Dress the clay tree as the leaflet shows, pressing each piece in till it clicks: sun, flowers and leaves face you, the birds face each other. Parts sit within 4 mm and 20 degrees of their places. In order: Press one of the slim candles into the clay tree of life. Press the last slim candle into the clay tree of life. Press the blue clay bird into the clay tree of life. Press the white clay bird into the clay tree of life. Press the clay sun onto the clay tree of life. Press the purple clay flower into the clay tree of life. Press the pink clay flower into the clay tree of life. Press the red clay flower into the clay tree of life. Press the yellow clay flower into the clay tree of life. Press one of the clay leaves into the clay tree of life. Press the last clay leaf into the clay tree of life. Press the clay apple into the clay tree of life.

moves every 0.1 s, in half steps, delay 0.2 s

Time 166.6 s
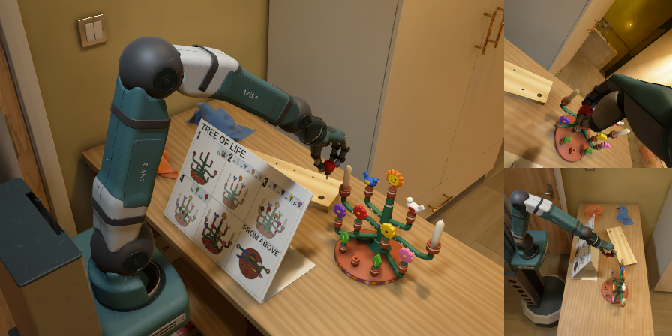C537 R548691500509599507583489555023t515528624i521566625m504568625e460595436

R566534414499522497500
R569542418499520497500
R567550424499520497500
R562564433499518497500
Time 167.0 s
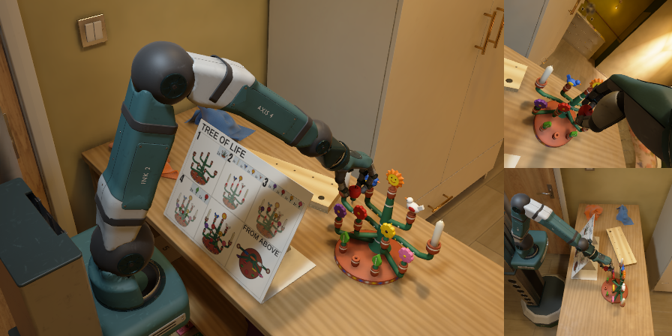C537 R561697482511599505590488541023t515528624i521566625m504568625e467597435

R553576443499514497500
R532590470
R508594498499500497500
R483582525500494496500
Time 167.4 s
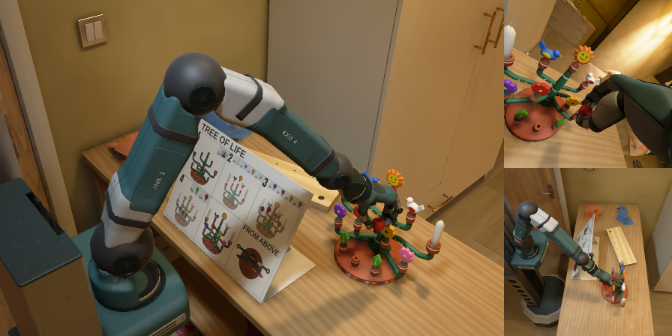C537 R573711470513599504594487530023t515528624i521566625m504568625e481604436

R465562542501490498500t501510498i500493498
R463544541500490500500t501507499i500495499m500496499
R470530533500490500500t501508498
R479520527t501509498
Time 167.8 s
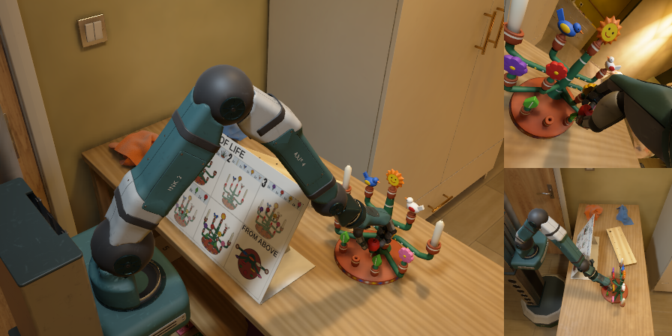C537 R569727476513599505593486535023t515528624i521565625m504567625e487609441

R485514521500496500500t501511497i500494498
R492506514t501512497i500493498
R497502505500498500500i499492498m500495498
hold
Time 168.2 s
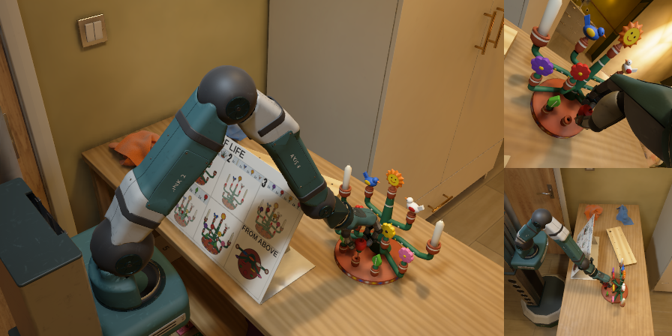C537 R565731481514599506591485539023t515528624i522565625m504567625e488610444

Rt500508498i499495499m500496499
Rm500497499
hold
hold
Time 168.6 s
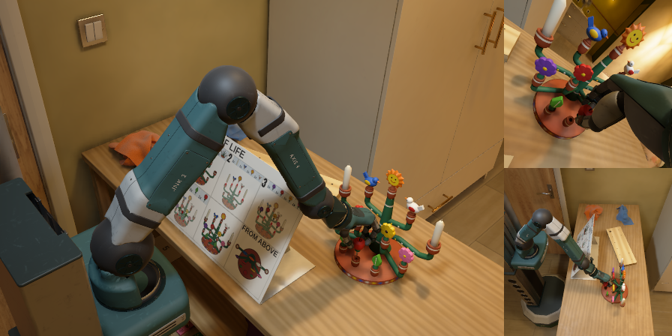C537 R564731481514599506591485539024t515528624i521565626m504567625e488610444

hold
hold
R502506501505506503500
R503516502510510504500
R502520501508508502500
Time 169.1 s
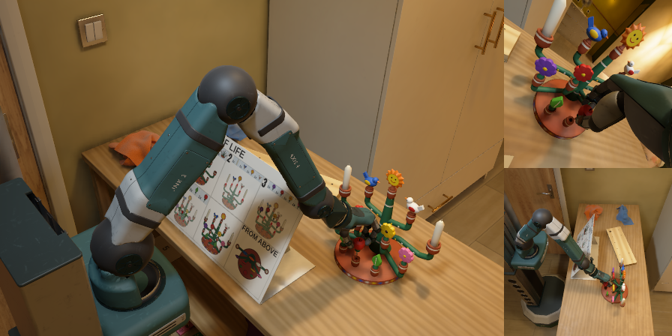C537 R565732481513599508592485536024t515528624i521565626m504567625e488610444

R502520501
R502520501499500506500
R501518503496500510500
R499518502496500507500
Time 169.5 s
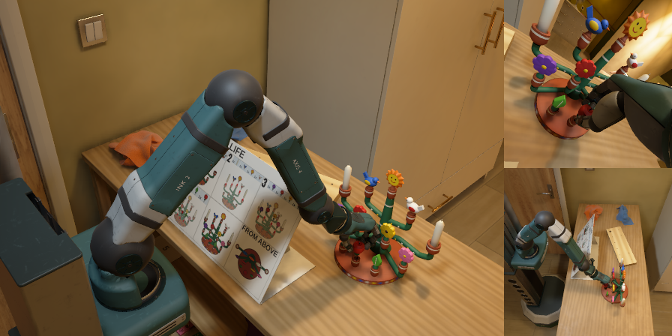C537 R565736481511599509593487534024t515528624i521565626m504567625e491613445

R499516502
R499514502
R499510502500500500500
R498508499t501509498i500494498m501496499
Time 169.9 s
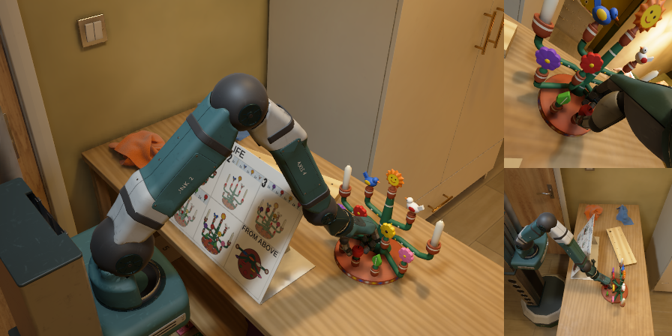C537 R565739482508599508593490534023t515528624i521565626m504567625e493615446

Rt501511498i500494498m501495499
R500504500t501511497i500493498
Rm500495498
Rt501512497m500494498
R500506500i499493498
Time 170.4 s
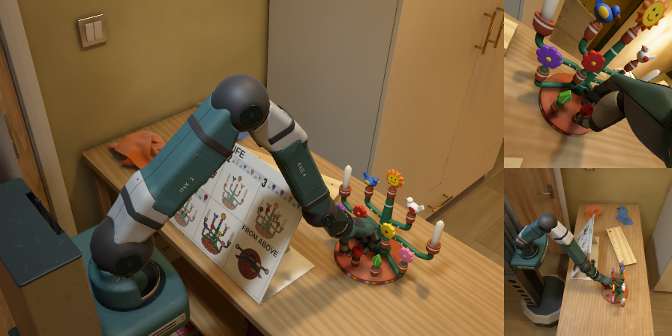C537 R565740482508599508593490534021t515529624i522564625m504567625e493615446

R500508500
hold
hold
hold
R500506500
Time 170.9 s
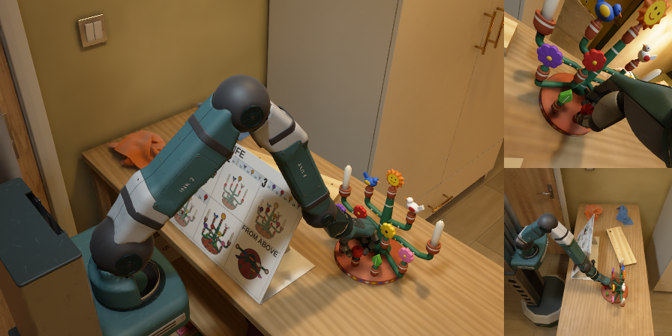C537 R565740482508599508593490534020t515530624i521563625m504566625e494616446

R500508500
hold
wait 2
R500498500
R500492500
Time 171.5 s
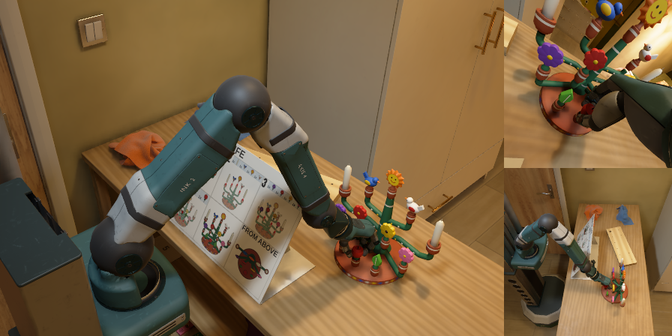C537 R565741482508599508593490534018t516531624i521562624m504565624e494616446

hold
R500494500
hold
Rt499511497
Rt499508498i500496499m500496499
Rt500503500i500499500m500499500
R502492497t500499500i500501500m500501500
R504484490500502500500t500497500i500503500m500503500
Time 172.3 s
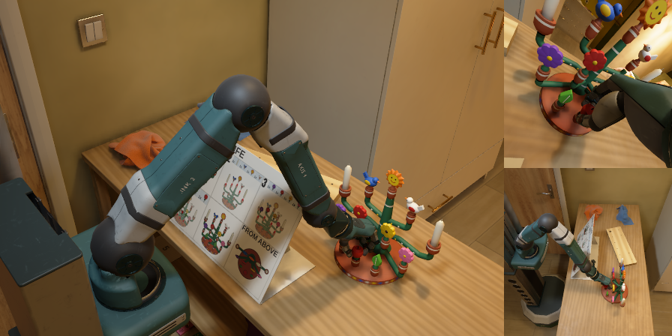C537 R565741482507599508593490534019t515530624i521563625m504566625e494616446

R508476484500504500500i500503500m500503500
R510470476500504500500
R514466473500506500500m500501500
R518464471499508502500
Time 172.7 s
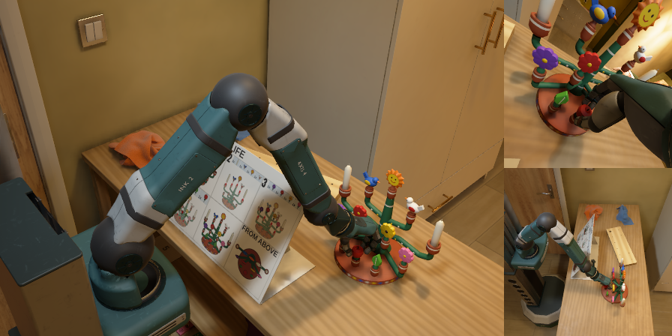C537 R565737480508599508594490533027t516525625i521567625m504567625e492613444

R515466472499506502500t500499500i500501500
R513464471500506500500i500502500
R513464471500506500500t500498500
R513466471500506500500m500501500
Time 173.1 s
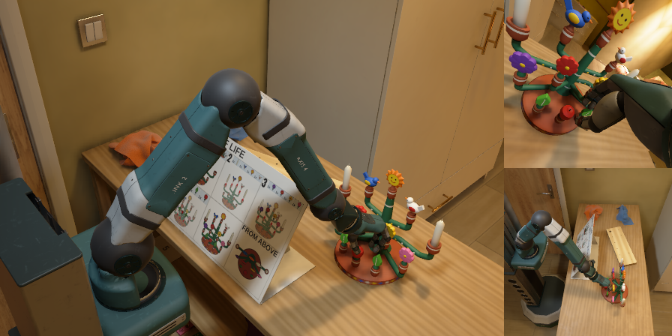C537 R569729474508599507595490528027t515526624i521567625m504569625e488609440

R514468473500506500500
R508480484
R504492493
hold
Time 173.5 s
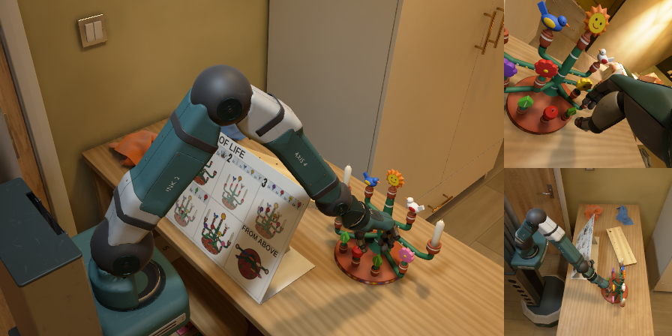C537 R571722468508599507597490524030t515525624i521569625m504569625e485606437

hold
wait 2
R483492485498502503500t500488500i500513500m500512500
R465480469497504505500t500479500i500521500m500520500
R450464455495504509500t500482500
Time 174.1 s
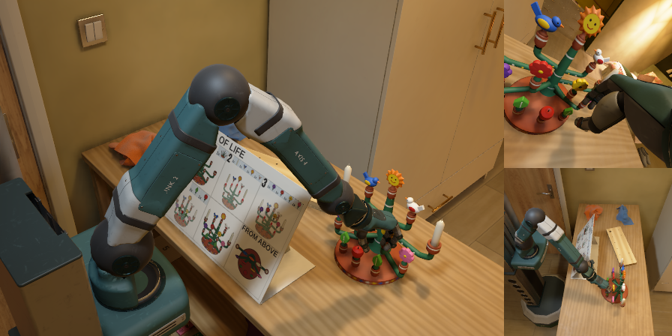C537 R571722468508599507597491524031t515524624i521569625m504570625e484606436

R439456446493504515500
R435454442491504518500
R435454442491504518500
R440460445492504516500
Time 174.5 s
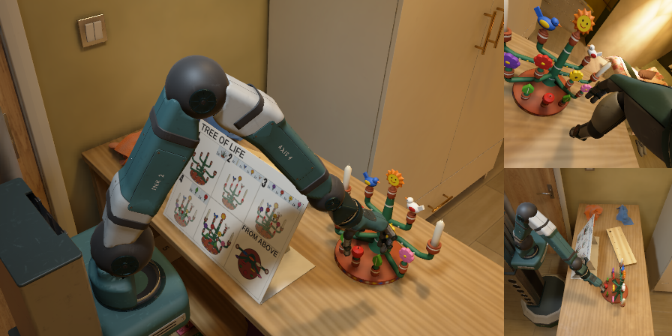C537 R558713456499600502598501521070t515504624i521589625m504589625e470598430

R448470452494504513500
R461482460496504507500
R471492471498504503500
R484498483
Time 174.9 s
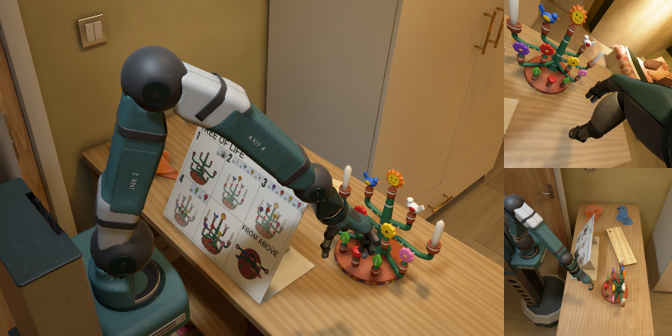C537 R546706446491600499598509518071t515504624i521589625m504589625e458594426

hold
hold
hold
hold
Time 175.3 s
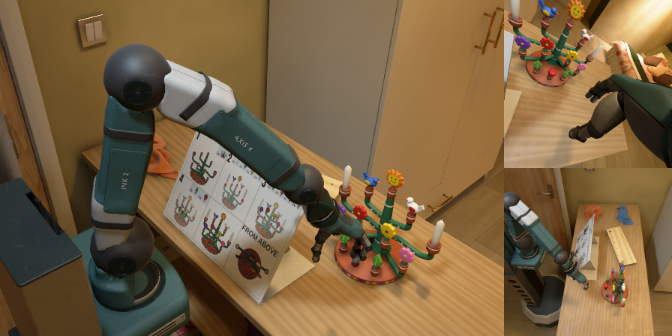C537 R544706444490599498598510517071t515504624i521589625m504589625e456593425

hold
hold
hold
hold
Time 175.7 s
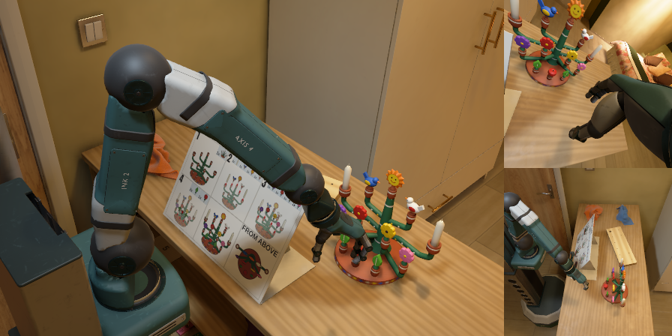C537 R544706444490599498598510517071t515504624i521589625m504589625e456593425

hold
hold
hold
hold
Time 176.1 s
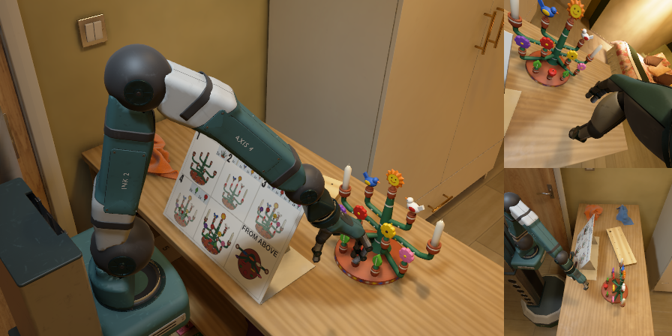C537 R544706444490599498598510517071t515504624i521589625m504589625e456593425

done
